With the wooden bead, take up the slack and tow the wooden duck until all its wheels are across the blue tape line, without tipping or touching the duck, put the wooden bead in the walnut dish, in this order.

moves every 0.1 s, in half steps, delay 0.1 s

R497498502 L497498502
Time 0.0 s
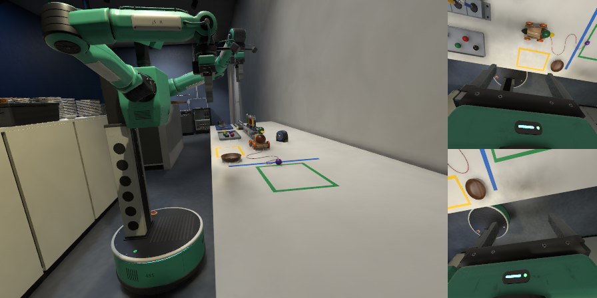C513 R489501426501600500506500400110e397447408 L524476548501600500507500400110e489450630

R498498501
R501502497502502499500
R507512492502506499500e511526491
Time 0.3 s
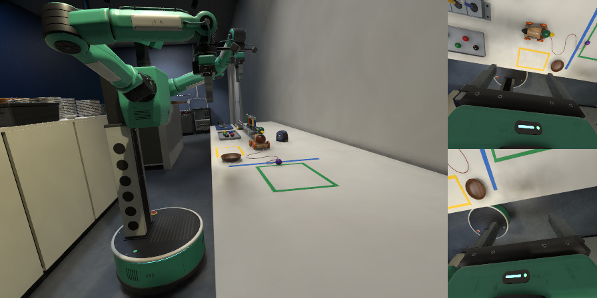C513 R489501426501600500506500400110e397447408 L524476548501600500507500400110e489450630

R514522488503510498500e515544487
R521532484505514497500e519556485
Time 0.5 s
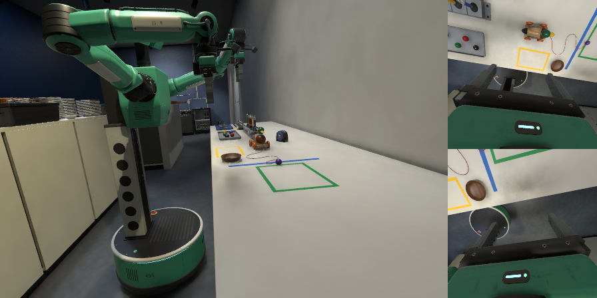C513 R490502425501600501504501400110e398449407 L523475548501600500507500400110e489450630

R527542483507518496500e523564485
R534552483508520498500e535576485 L497498504
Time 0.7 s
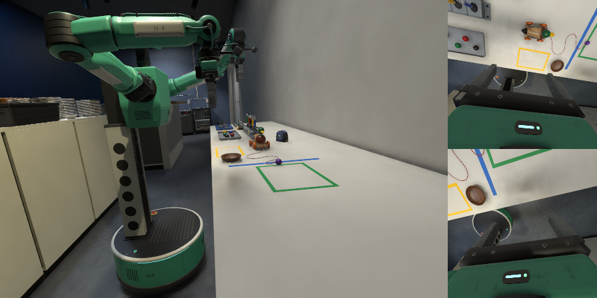C513 R492506423502600503498503400110e399455406 L524476548501600500507500400110e489450629

R542562488506522499500e543586487
R550570495507522501500e552592491
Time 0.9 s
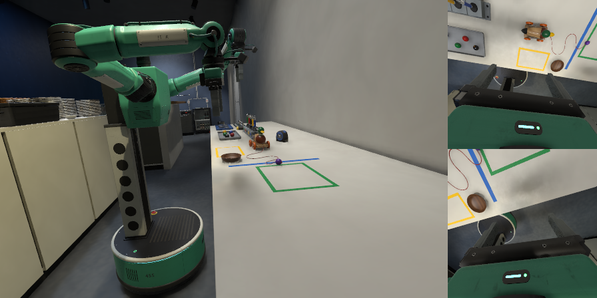C513 R496511421503600506491507401110e402462404 L523475548501600500507500400110e489450630

R559574503507520501500
R566576516505520502500e576590505
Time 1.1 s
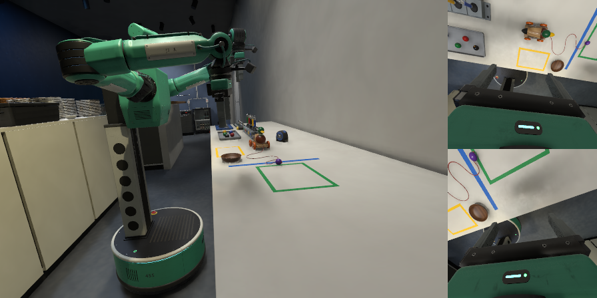C513 R502519420504600509482510402110e408472403 L524476548501600500507500400110e489450630

R571576529502520503500e580586515
R578570541500518504500e592578524
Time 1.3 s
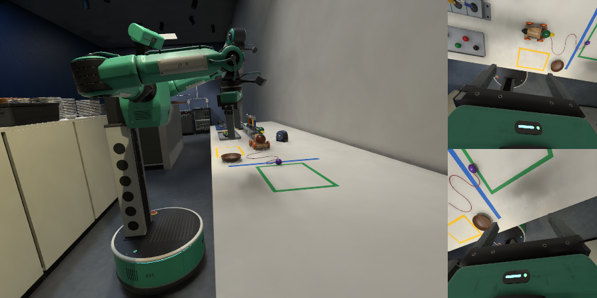C513 R509528421503599512475512404110e415481404 L524476548501600500507500400110e489450630

R580566552497514504500e594572532
R581556558495512503500e595560538
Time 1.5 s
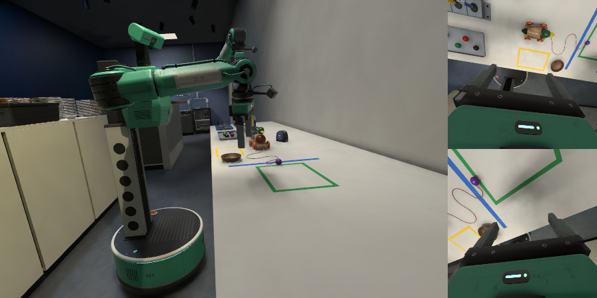C513 R518536425502599512467512406110e425490406 L524476548501600501507500400110e489450630

R579546563495510503500e594546544
R576534565492510502500e591534547
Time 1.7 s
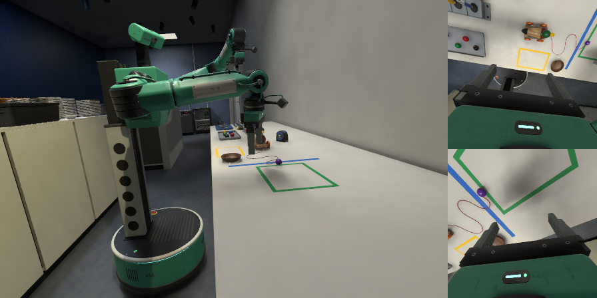C513 R527543431501599511463510408110e435496410 L524476548501600500507500400110e489450630

R568524563491508500500e584522547
R558514559491506500500e574516546
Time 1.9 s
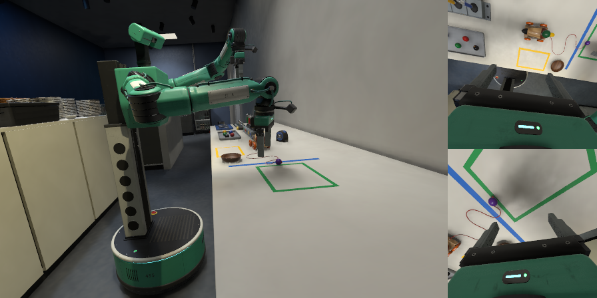C513 R536548438500600508459508409110e445500415 L524475548501600500507500400110e489450630

R550508552490504499500e563512543
R540504542492502498500e550510536
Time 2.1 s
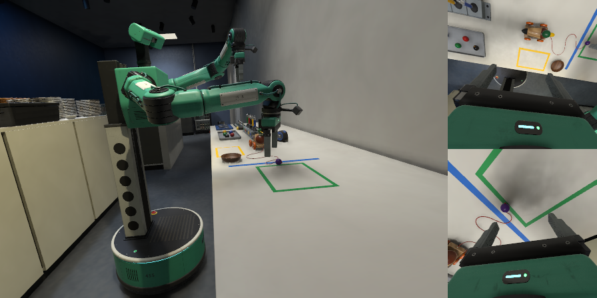C513 R543550445499600505457504410110e453502420 L524476548501600500507500400110e489450630

R528500533495502498500e536506528
R516498521495502498500e524502519
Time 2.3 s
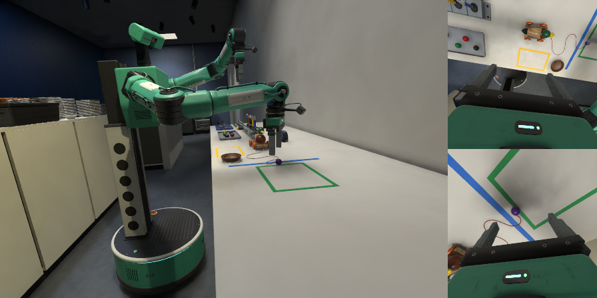C513 R547551449499600502456502410110e458503424 L524476548501600500507500400110e489450630

R506496510
hold
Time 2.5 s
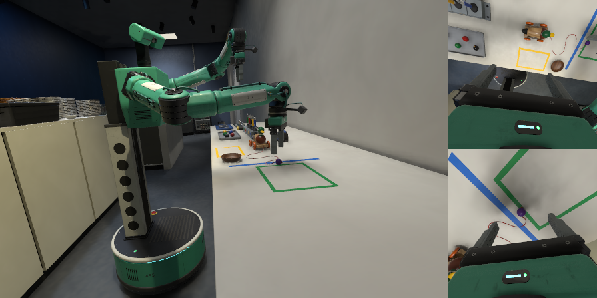C513 R550551452500600500455500410110e460503426 L524476548501600500507500400110e489450630

hold
hold
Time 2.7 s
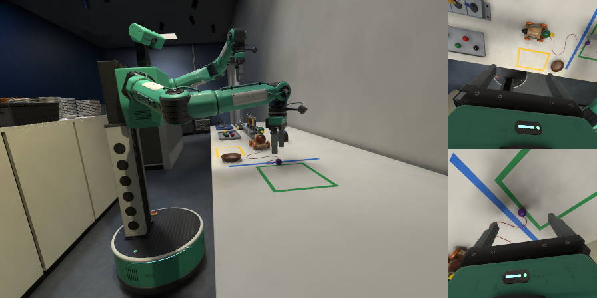C513 R550551452500600500455500410110e461503426 L524476548501600500507500400110e489450630

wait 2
R497494504
hold
R497496502
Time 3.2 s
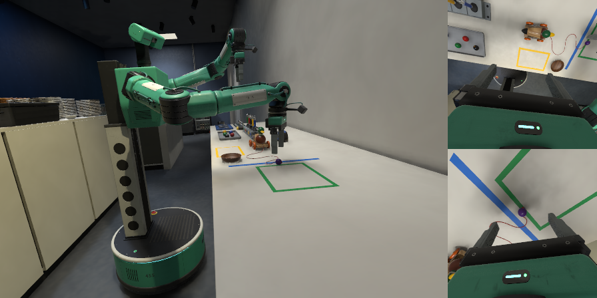C513 R550551452500600500455500410110e461503426 L524476548501600500507500400110e489450630

hold
hold
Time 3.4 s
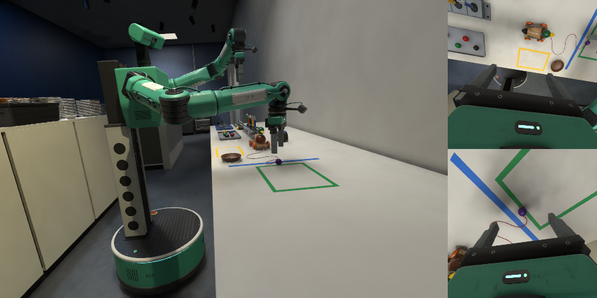C513 R550551452500600500455500410110e460503426 L524476548501600500507500400110e489450630

R498508501500500500460
R498520501500500500460
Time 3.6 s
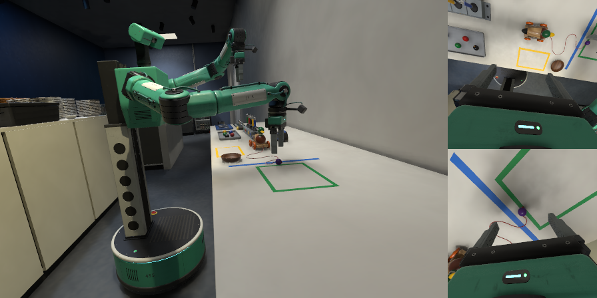C513 R550551452500600500455500410110e460503426 L524476548501600500507500400110e489450630

R497532499500500500460
R497540499500500500460
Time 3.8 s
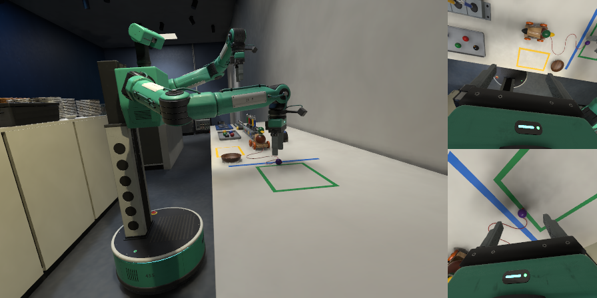C513 R550554452500600500455500410078e460503426 L524476548501600500507500400110e489450630

R498540501500500500477
R498536501500500500496
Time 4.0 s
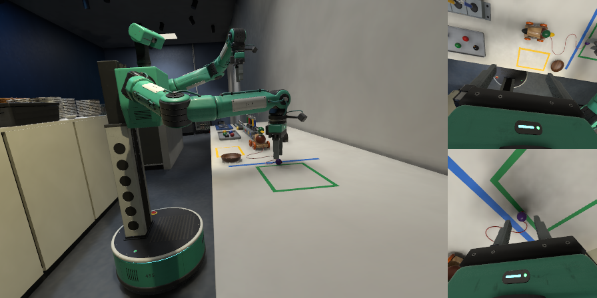C513 R550559452500600500455500411047e460505426 L524476548501600500507500400110e489450630

R498524501
R498514501
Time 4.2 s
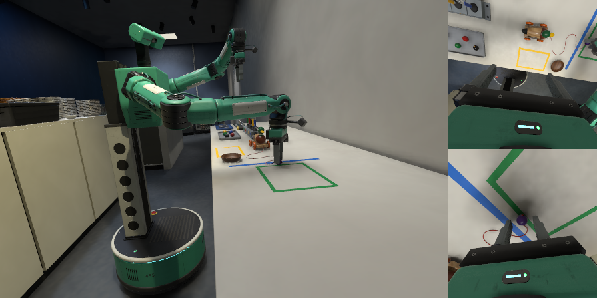C513 R550563452500600500455500410046e460507427 L524476548501600500507500400110e489450630

R497506502
hold
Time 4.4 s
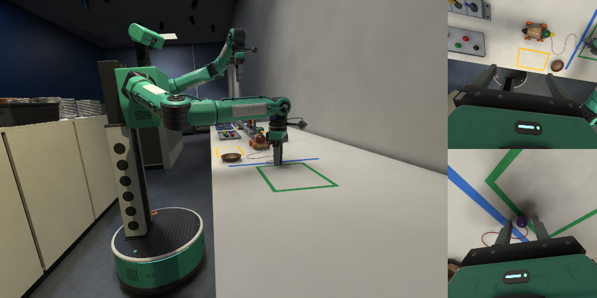C513 R550564452500600500455500411046e460507427 L524476548501600500507500400110e489450630

hold
R498496501499500498460
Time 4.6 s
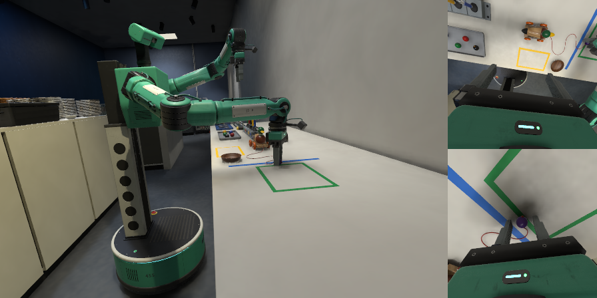C513 R550564452500600500455500411046e460508427 L524476548501600500507500400110e489450630

R498496501500500500460
R498496501500500500462
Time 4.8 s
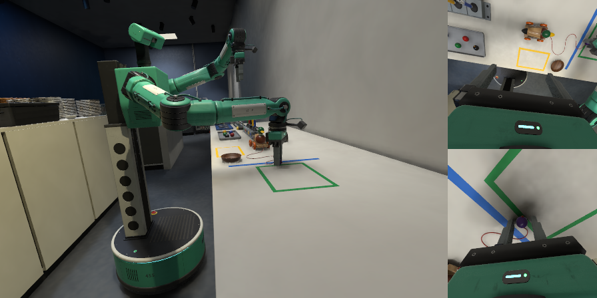C513 R550564452500600500455500411027e460508427 L524476548501600500507500400110e489450630

hold
hold
R498488501
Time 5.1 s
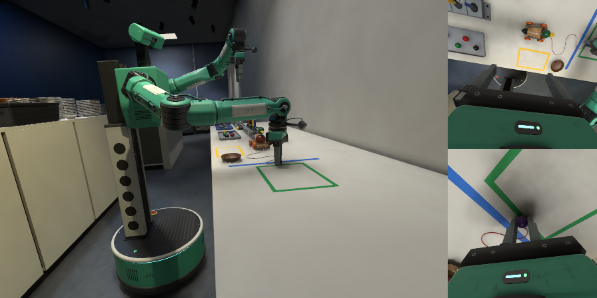C513 R550564452500600500455500410023e460508427 L524476548501600500507500400110e489450630

R498474501
R498454501
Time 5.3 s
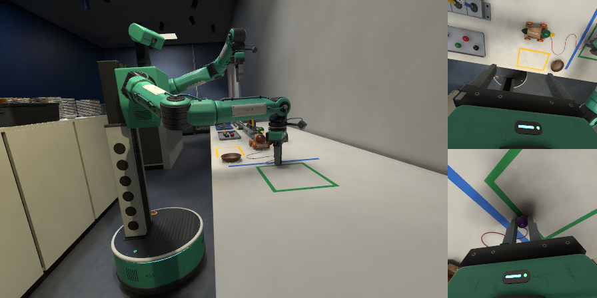C513 R550564452500600500455500410023e460507427 L524476548501600500507500400110e489450630

R497444502
R497450504
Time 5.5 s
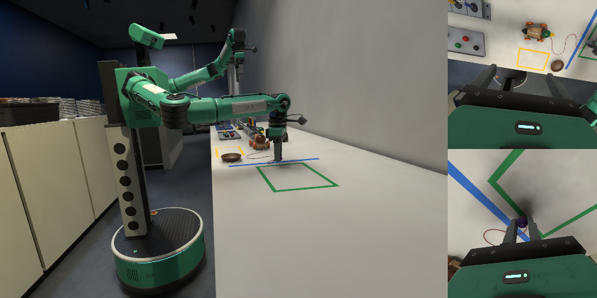C513 R550559451500600500455500411023e460506427 L524476548501600500507500400110e489450630

R499466503
R498484501
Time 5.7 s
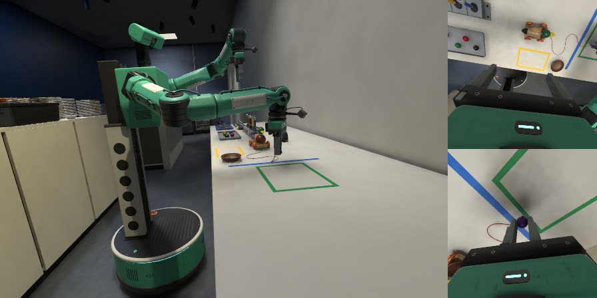C513 R550554452500600500455500411023e460504426 L523476548501600500507500400110e489450630

hold
hold
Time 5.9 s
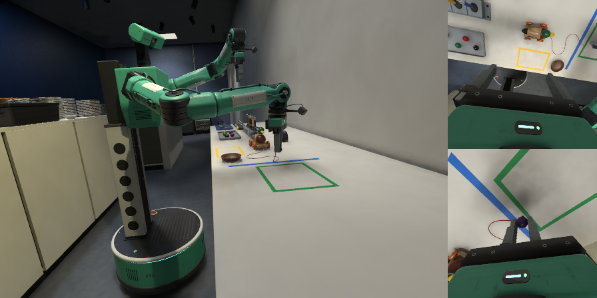C513 R550552452500600500455500411023e460504426 L524476548501600500507500400110e489450630

R495496491
R489494476496500497500e490490490
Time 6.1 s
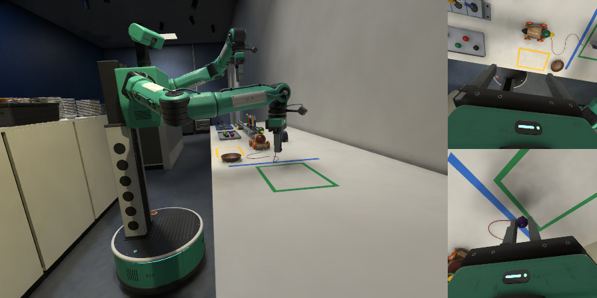C513 R550552452500600500455500411023e460504426 L524476548501600500507500400110e489450630

R481494453494500497500e477484479
R472494433491500496500
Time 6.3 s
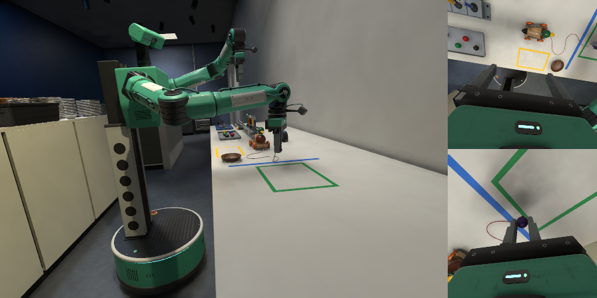C513 R549552449501600499455499410023e459503425 L524476548501600500507500400110e489450630

R466494416490500494500
R462492404490500494500
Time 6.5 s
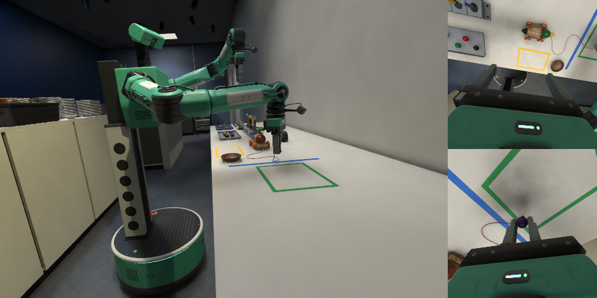C513 R546551442502600496455497411023e455501421 L524476548501600500507500400110e489450630

R460492401488500495500
R460492401487500493500
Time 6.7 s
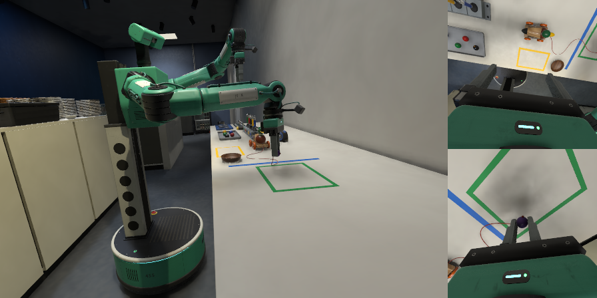C513 R542551431504600492455495411023e448499417 L524476548501600500507500400110e489450630

R460492401487500493500
R460492401488500495500
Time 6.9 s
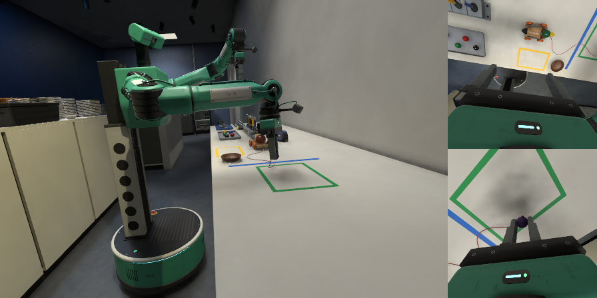C513 R538550420507599487455492411023e442497413 L524476548501600500507500400110e489450630

R465492409488500495500
R470494423490500494500
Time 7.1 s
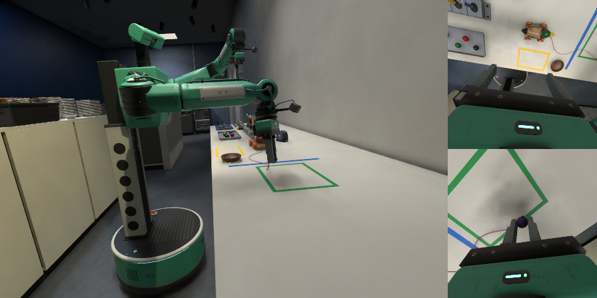C513 R534550409509598483455488411023e436494411 L524476548501600500507500400110e489450630

R476494440493500495500
R480494456494500497500
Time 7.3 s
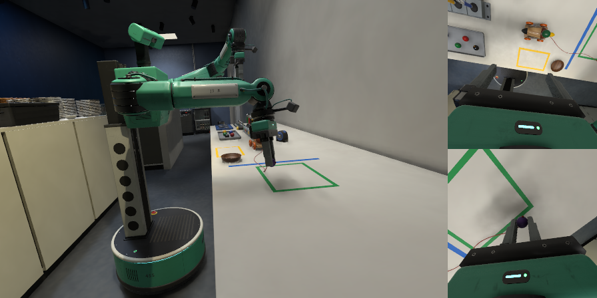C513 R531549400511597479455486412023e432492409 L524476548501600500507500400110e489450630

R484494463495500498500
R484494463495500498500
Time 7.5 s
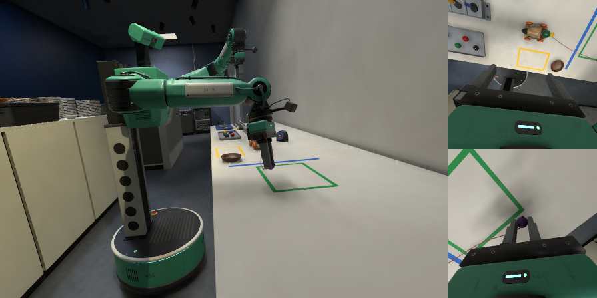C513 R529549394512597477455485412023e429491408 L524476548501600500507500400110e489450630

R482494455494500497500
R478494448494500497500
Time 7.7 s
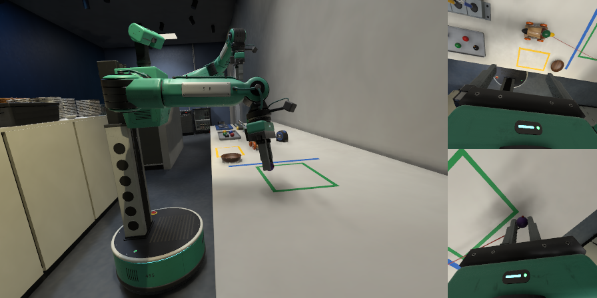C513 R528549390512596475455483412023e428490407 L524476548501600500507500400110e489450630

R477494447495500496500
R477494447494500497500
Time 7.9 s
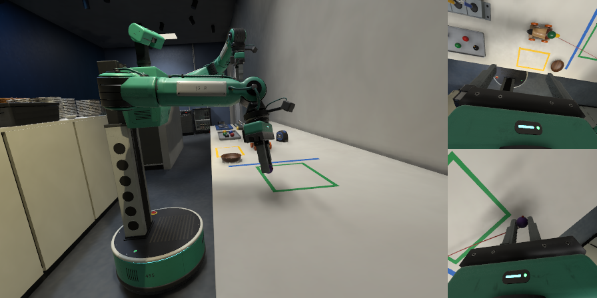C513 R525549384513595473454482413023e425488406 L524476548501600500507500400110e489450630

R478494448493500495500
R479494447493500495500
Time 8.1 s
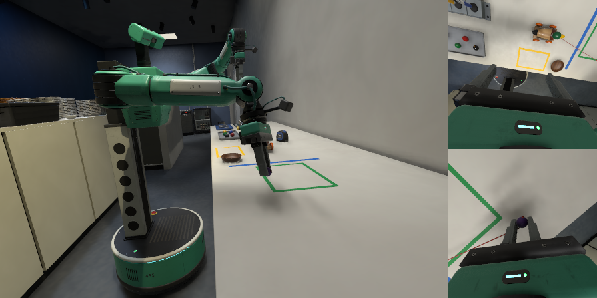C513 R523548378515595471454480413023e423487406 L523476548501600500507500400110e489450630

R479494446494500497500
R477494447494500497500
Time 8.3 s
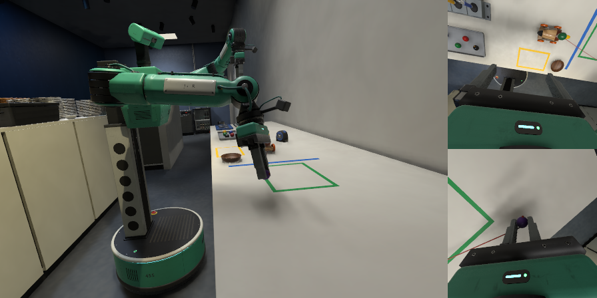C513 R521548372517593468454479414023e420486405 L524476548501600500507500400110e489450630

R477494447494500497500
R478494448492500498500
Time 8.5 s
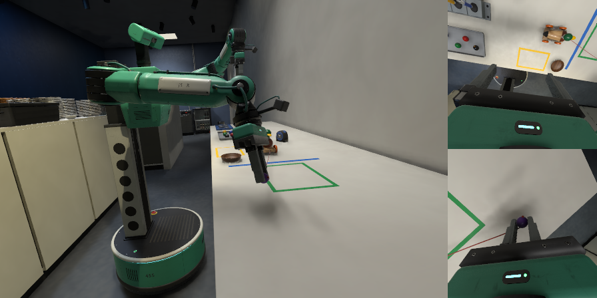C513 R519548366517593466454478414023e419484404 L524476548501600500507500400110e489450630

R478492448491500496500
R478494448493500495500
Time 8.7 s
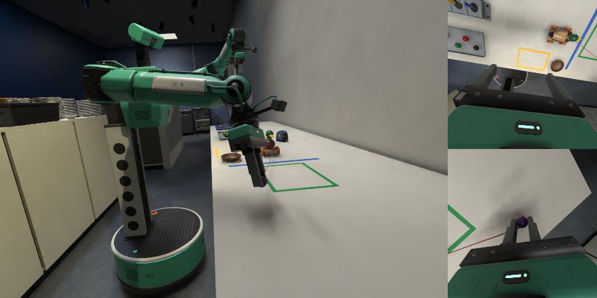C513 R517547360518591464454476415023e417484404 L524476548501600500507500400110e489450630

R477494447494500497500
R479494446494502497500
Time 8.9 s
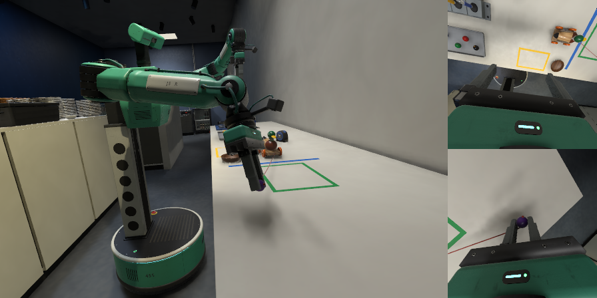C513 R514547354520590461453474416023e416482404 L524476548501600500507500400110e489450630

R479494447494500497500
R478494448494500497500
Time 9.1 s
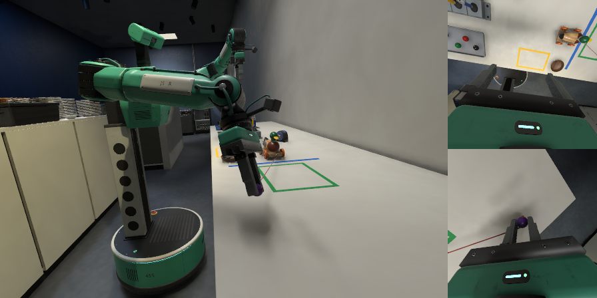C513 R512547348521589459452473416023e415482404 L524476548501600500507500400110e489450630

R477492447493500495500
R478492448493500495500
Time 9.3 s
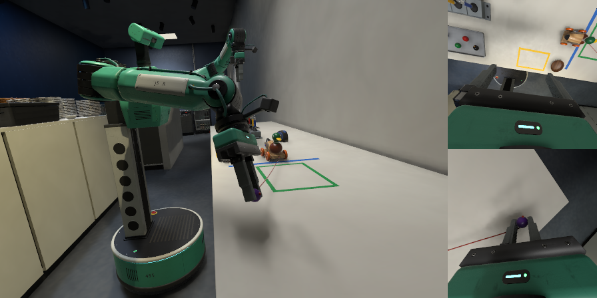C513 R510546341522588457452471417023e415482404 L524476548501600500507500400110e489450630

R478494448494500497500
R478494448492500498500
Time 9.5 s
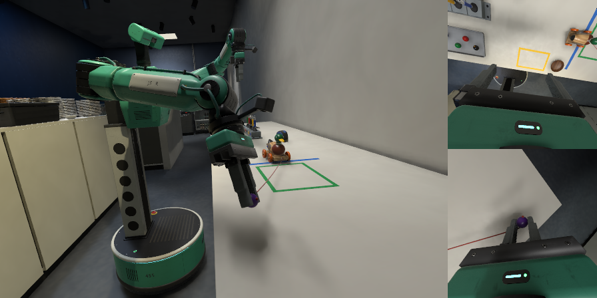C513 R508546335523586455452470418023e414481404 L524476548501600500507500400110e489450630

R478494448492500498500
R478494448494500497500
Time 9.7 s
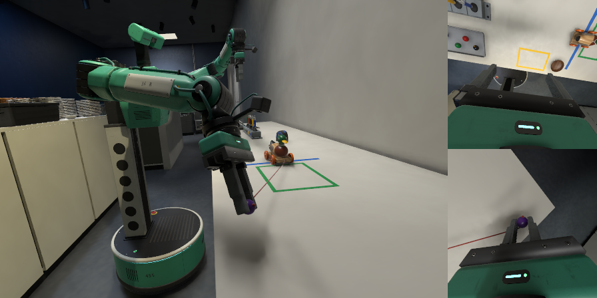C513 R506546329524585453452468418023e414482404 L524476548501600500507500400110e489450630

R478494448493500495500
R479492450493500495500
